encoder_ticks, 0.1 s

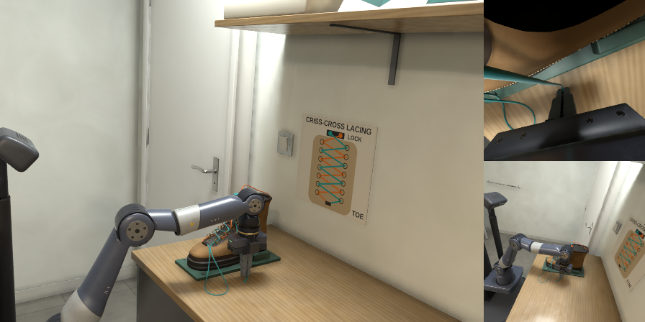R joints 14 35 42 1 103 -98, 565 -119 16, 0 1 -100, 100 -10 0, 2. Torso joints 172. Base. Camera -205 -1167 642, 56 80 -21, 83 -56 6
2203,2447,2523,2054,3222,933,2,172,0,0,2048

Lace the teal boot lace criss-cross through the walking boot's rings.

2203,2448,2524,2054,3222,933,20,172,0,0,2048
